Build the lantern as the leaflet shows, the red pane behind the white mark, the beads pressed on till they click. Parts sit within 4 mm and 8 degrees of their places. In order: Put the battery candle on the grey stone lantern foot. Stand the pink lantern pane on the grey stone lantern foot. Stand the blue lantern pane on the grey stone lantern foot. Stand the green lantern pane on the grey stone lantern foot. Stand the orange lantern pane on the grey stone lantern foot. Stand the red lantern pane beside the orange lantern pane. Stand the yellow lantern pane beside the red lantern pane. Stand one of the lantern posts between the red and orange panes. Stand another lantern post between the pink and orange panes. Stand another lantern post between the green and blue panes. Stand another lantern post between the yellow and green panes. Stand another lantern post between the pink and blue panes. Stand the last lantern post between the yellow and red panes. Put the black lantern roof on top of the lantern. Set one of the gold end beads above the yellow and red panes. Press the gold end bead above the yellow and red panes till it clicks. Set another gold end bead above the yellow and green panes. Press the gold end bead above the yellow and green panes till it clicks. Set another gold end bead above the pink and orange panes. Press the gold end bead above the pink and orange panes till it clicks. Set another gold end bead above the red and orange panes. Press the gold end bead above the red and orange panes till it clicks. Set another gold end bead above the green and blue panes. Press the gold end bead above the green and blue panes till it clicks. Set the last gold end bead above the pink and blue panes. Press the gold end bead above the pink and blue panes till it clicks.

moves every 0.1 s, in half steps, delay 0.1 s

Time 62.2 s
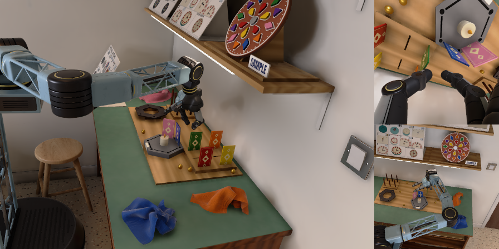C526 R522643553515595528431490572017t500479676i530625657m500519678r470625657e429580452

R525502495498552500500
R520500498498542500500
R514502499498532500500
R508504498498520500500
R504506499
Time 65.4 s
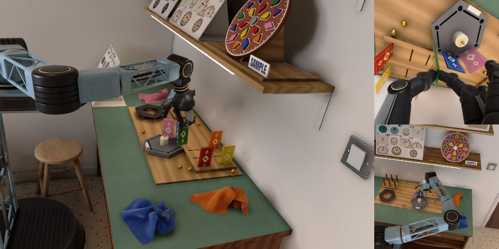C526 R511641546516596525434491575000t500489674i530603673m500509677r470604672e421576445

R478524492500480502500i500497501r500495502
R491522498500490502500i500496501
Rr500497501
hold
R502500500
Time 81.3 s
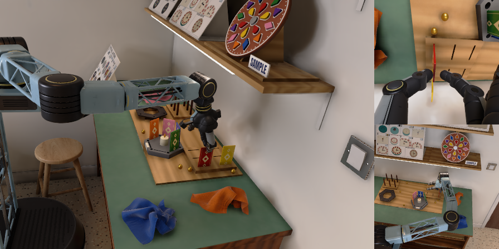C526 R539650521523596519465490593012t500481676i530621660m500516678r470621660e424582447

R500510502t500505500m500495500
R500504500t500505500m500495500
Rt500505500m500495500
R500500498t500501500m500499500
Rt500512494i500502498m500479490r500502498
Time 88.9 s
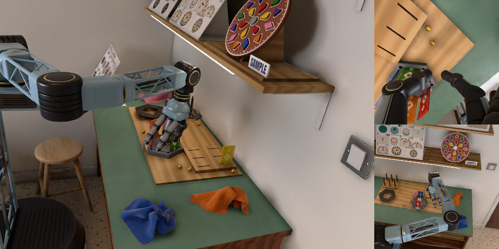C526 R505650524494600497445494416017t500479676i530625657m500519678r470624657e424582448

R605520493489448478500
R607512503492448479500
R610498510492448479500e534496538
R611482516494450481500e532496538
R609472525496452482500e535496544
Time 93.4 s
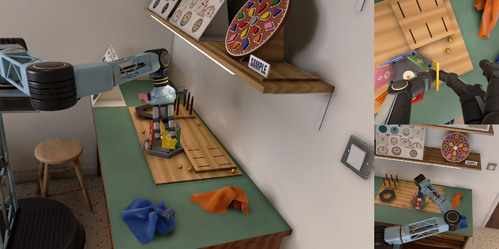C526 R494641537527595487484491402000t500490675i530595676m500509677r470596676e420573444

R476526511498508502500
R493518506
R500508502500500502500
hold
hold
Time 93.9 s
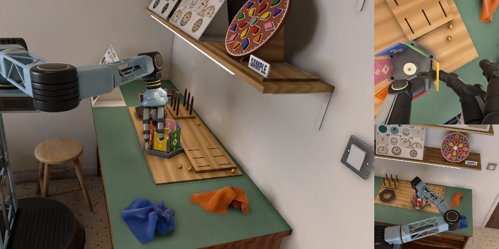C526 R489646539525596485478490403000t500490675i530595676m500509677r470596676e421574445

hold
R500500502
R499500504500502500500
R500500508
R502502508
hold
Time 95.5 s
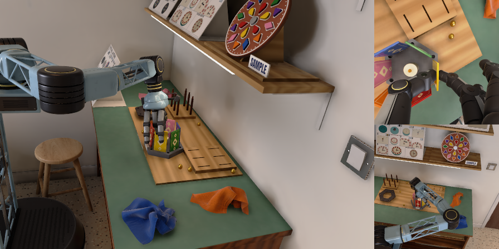C526 R490650540523596483477488403000t500490675i530595676m500509677r470596676e424577448

R500500500
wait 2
Rt500517492m500472485
R500502500t500499500m500499500
Rm500500501
R500502500m500501500
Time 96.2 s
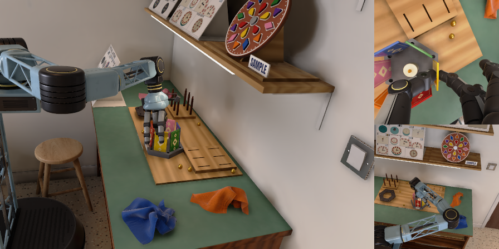C526 R490651541523596482477487403000t500489675i530595676m500510678r470596676e425577448

Rt500500499
R500498500t500500499i500502499m500500499r500502499
R500496500t500495500i500504498m500504499r500504498
R500492500t500491500i500516492m500508499r500516491
R498478500t500491501i500520489r500520487
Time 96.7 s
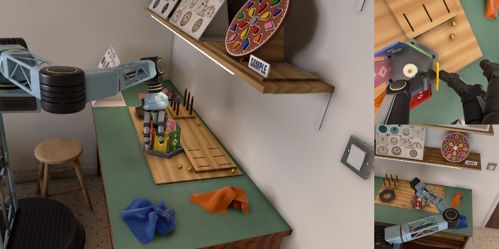C526 R490651541523596482477488403005t500485675i530598674m500514678r470598675e425576448

R498462502t500495501i500516490m500504501r500520486
R500454518500496500500i500514490m500501501r500513490e506476507
R502456540500490498500t500497500i500510492m500503500r500509493e518480521
R502468573500480498500i500507494m500503500r500505496e537486540
R502476600502472498500e550492557
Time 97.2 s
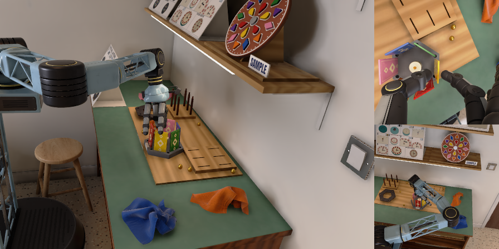C526 R490643544524596483480488403018t500478676i530622660m500520678r470621660e426572450

R503486614502466498500i500504496m500501500r500501499e556498564
R504496613502464498500i500503497e551500561
R502504612503460495500i500503497e548506564
R502508612503458493500i500503497e542512555
R504512613506456489500i500503497e536520548
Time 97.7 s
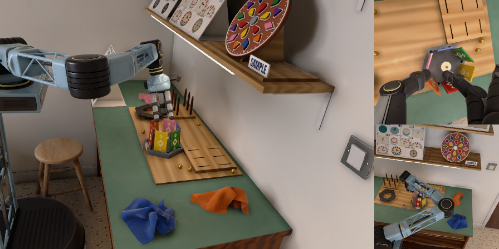C526 R491640571530595491509488401022t500476676i530619662m500522678r470624657e439571466

R506516611509458482500i500503497e531528541
R506520611513462475500i500506495e525534534
R506522611515464473500i500507494e523538532
R512518612511466475500i500508493e527534543
R520510610508466480500i500503497e530522555
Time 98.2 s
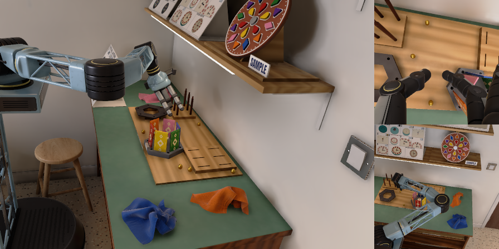C526 R493644603546588513543490410022t500476676i530623659m500522678r470624657e449579481

R528498611500468492500e535504574
R534490609495470503500e538494586
R539482604491474514500e537482603
R539478594487476519500e531478604
R532480577487480519500e524486591
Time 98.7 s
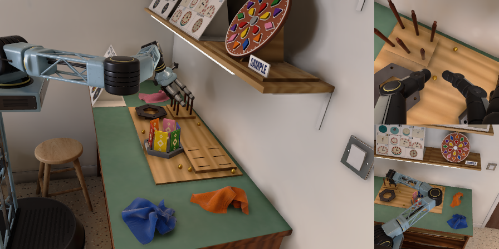C526 R501643630541589521565488425022t500476676i530624657m500522678r470624657e458576504

R526484556491486516500
R517496531496492509500
R509504513499496504500
R503504504
R498502502
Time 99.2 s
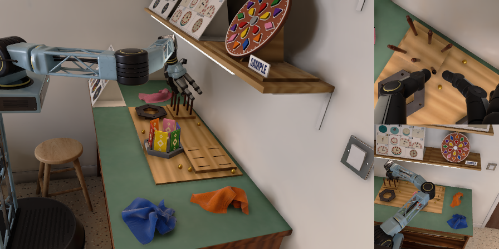C526 R505641641529594519573491432022t500476676i530624657m500522678r470624657e460575514

hold
R498500500
hold
R500504500
R500516500
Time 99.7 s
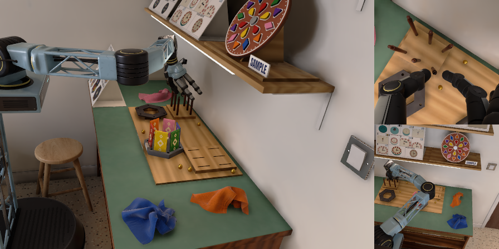C526 R505641641530594519573491432022t500476676i530624657m500522678r470624657e460575514

R500526500
R500532500
R498532500t500503500m500497500
R498530500t500504500m500495500
R500522498t500504500e500518498
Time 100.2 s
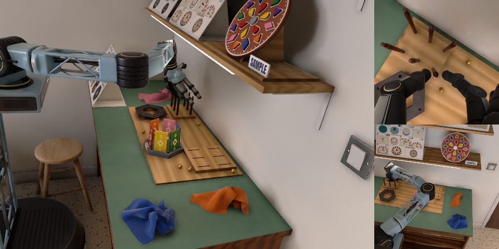C526 R505649641529594519573491432019t500478676i530624657m500520678r470624657e461579515

R502514498t500504500m500495500
Rt500504500m500495500
R500500500t500504500m500495500
Rt500504500m500495500
R500502500t500502499m500495498
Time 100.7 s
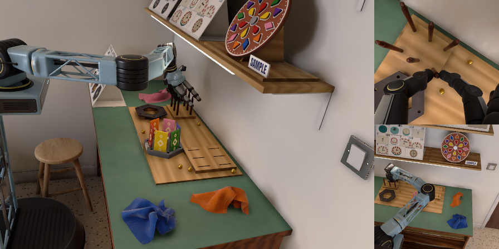C526 R505651641530594519573491432009t500482676i530624657m500515678r470624657e461581514

Rt500508496i500494505m500485493r500494505
R500496500t500514494i500493506m500477488r500493506
R500480500i500492506m500479490r500493506
R498462498t500508497i500492506m500487495r500492506
R491464487t500505498i500492506m500491496r500492506
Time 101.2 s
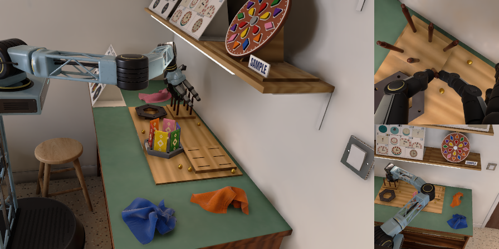C526 R505648641530593519573491432006t500483675i530617663m500513677r470618663e461580514

R483478469500496500500i500492505r500492506
R472486442500494500500i500492505m500490496r500492505
R457486419500492502500t500506498i500492505r500492505
R448488404500490502500i500492505r500493504e469498396
R447490399500488502500t500508497i500492505m500487495r500493504
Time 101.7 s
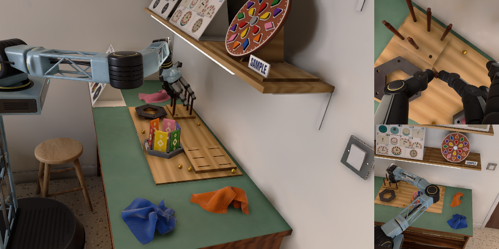C526 R498643628529593521576491435007t500483675i530605671m500513678r470605671e457575503

R446492397500486502500t500509496i500493504m500485493
R446492395500484502500t500511495m500482492r500496502e444500385
R448490396501482504500t500513495m500480491r500497501e438504384
R448492394501480504500t500514494m500478489e433510391
R448494394501478504500t500515494i500499500m500477489r500497501e425510389
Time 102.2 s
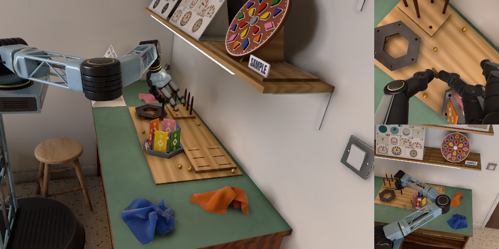C526 R485640602525593526584492446006t500483675i530597676m500513677r470598675e445575474

R450496394500476502500m500476489r500497501e417512390
R454498391501474504500i500499500e412520397
R457502390501472504500i500498500e407526404
R468504392501470504500e407530413
R481508398499470504500e416532427
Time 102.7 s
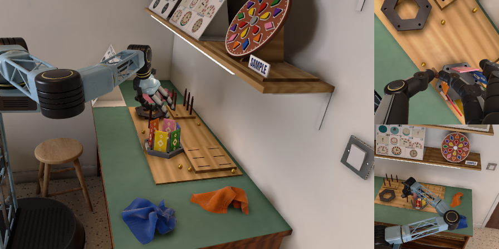C526 R473640575518593531594493466005t500484675i530595676m500512677r470595676e423579447

R504506418499472504500e442524455
R519508441499478504500
R520510467499486504500
R511512485
R503510495t500513495m500479490r500499500
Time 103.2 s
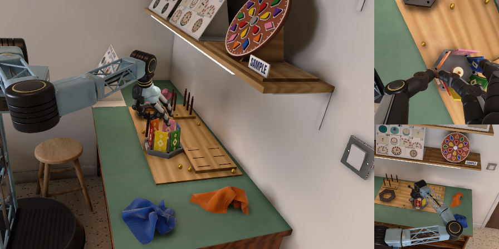C526 R474642559509594534599496485005t500484675i530594676m500512677r470595676e410585436

Rt500508497i500499501m500487494r500498501
Rt500506498m500490496
Ri500500501r500500501
Rr500501500
hold
R500500502
hold
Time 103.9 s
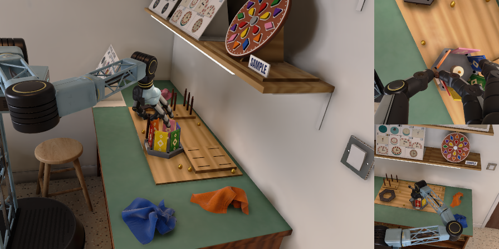C526 R474643559509594533599496484007t500483675i530594677m500513678r470594677e410585436

hold
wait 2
R504500499
R508502498
R510504498
R506506499
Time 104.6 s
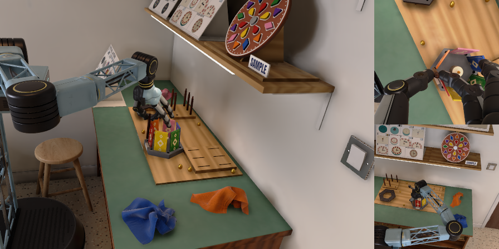C526 R475643559509594533599496484007t500483675i530594677m500513678r470594677e410586436

R502506500
R500508500
R500510500
R500512500500500498500
R498512498
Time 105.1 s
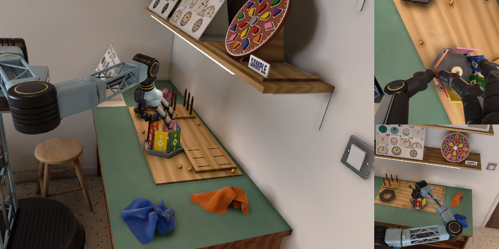C526 R476645559509594533599496484007t500483675i530594677m500513678r470594677e410586436

R496512499502500498500
R496512499501500496500
R496512501
R498508500499500496500
R498504502
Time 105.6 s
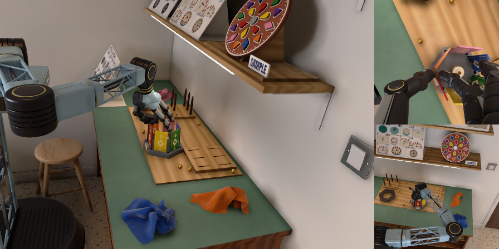C526 R475648558512593534599493484007t500483675i530594677m500513678r470594677e409588435

hold
hold
hold
R500502500t500504499m500494498
Rt500501500m500499500
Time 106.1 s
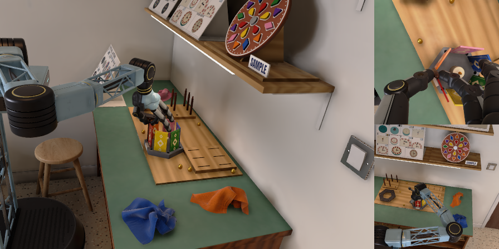C526 R475649559513593534598492484007t500483675i530594677m500513678r470594677e409588435

R500504500t500499500m500501500
hold
Rt500499499m500500499
R500498500t500499500m500501500e500504500
R500496500t500495500m500504500e500506500
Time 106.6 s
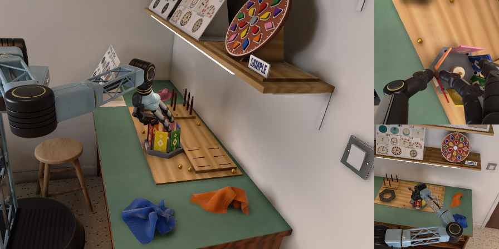C526 R475649559513593534598492484010t500481676i530594677m500515678r470594677e409589435

R500494500t500493500i500514493m500507500r500514493
R500486500t500495500i500517491r500519490
R500478502t500498500i500517490r500518489
R500466502i500513491r500512491
R501460504i500511492r500509493
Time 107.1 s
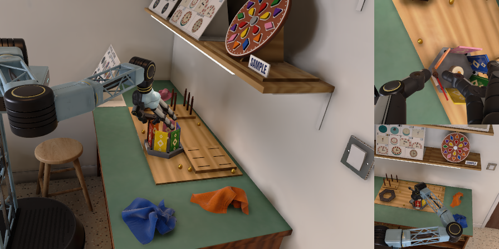C526 R475647559513593534598492484022t500476676i530610669m500522678r470611668e409588435

R505464515500502500500i500510492r500510492
R513476532500506500500i500508493r500508494
R526492558500510500500e556490544
R537506580500512500500r500502498e573496559
R542516596500514500500e584500573
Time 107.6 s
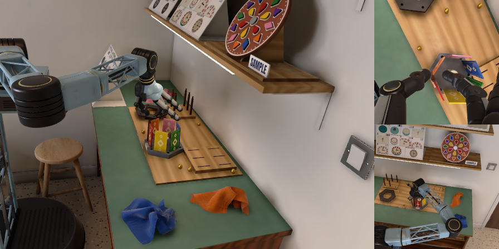C526 R479640567514593533598493479023t500476676i530624658m500522678r470623658e419582443

R543522602500518500500r500502498e583500577
R544524599502520498500r500503497e577504580
R546532597502522498500e571504581
R546534595501524496500e568510586
R546534597503526493500r500504496
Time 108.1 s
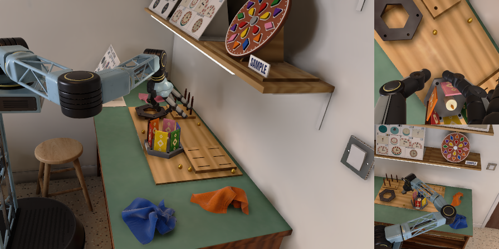C526 R490646592519593530593493464023t500476676i530624657m500522678r470622659e439583464

R544534597507528486500
R544536597513530481500
R544530595518532476500
R546524595520534476500e534558569
R550508594516534480500e537550582
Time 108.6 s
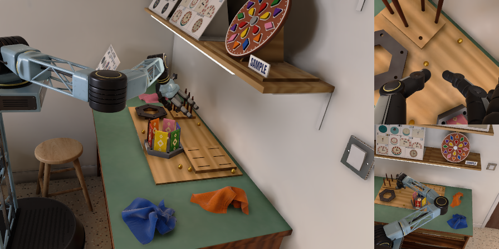C526 R501654614535589530581487443023t500476676i530625657m500522678r470622659e449587480

R553492593510534490500e540530598
R559468588503532504500e543490614
R559454582496528513500e539468625
R558444574492524520500e533456624
R552440565490520520500
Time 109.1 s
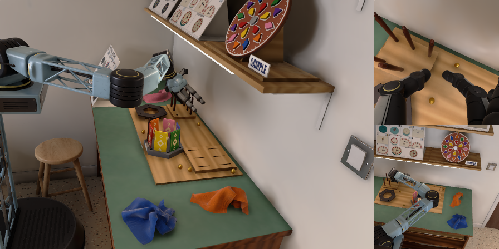C526 R514651636545586524562489422023t500476676i530625657m500522678r470622659e459591506

R539458549489516518500
R529466535492512512500
R516484517495508505500
R507496507498504502500
R502504502
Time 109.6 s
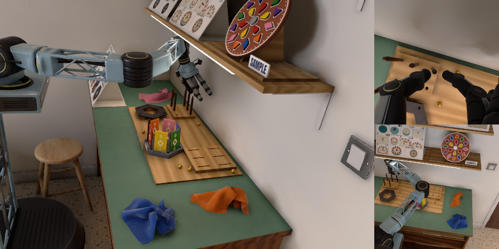C526 R524641648535593512553491415023t500476676i530625657m500522678r470622659e463582530

R500502502
hold
hold
R500500500
hold
hold
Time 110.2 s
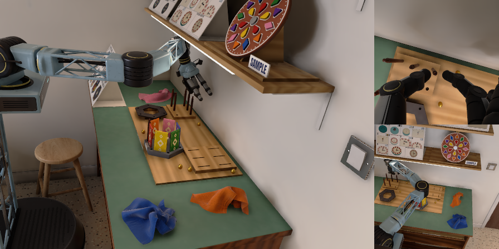C526 R524641648535593512552491415023t500476676i530625657m500522678r470622659e463582530

R500500498
hold
hold
R502500498
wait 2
R500510500
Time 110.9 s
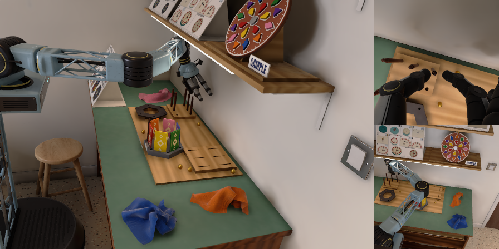C526 R524641648535593512553491415023t500476676i530625657m500522678r470622659e463582530

R500522500
R500532500
R500534498t500501500m500498500r500503498e502526500
R498530498t500504500m500495500
R498526500
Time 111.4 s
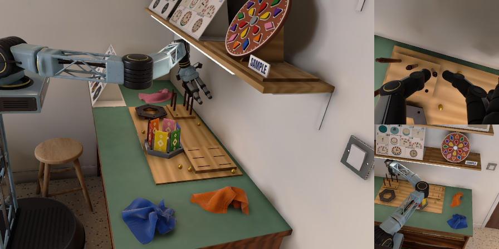C526 R524646648535593512553491415022t500476676i530625657m500522678r470623659e463585530

R498518502t500504500m500495500
R498512502t500504500m500495500
Rt500504500m500495500
Rt500504500m500495500
Rt500499500m500499500
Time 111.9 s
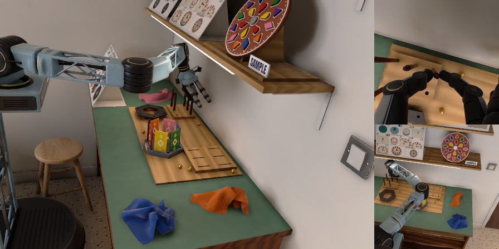C526 R524651648535593512552491415010t500481676i530625657m500515678r470624657e463588530

Rt500505498i500497502m500490496r500497502
Rt500511495i500493506m500481491r500493506
R500490500t500517493i500493506m500475487r500492506
R500470500i500492506m500477488r500492506
R496462493i500492506m500477488r500492506
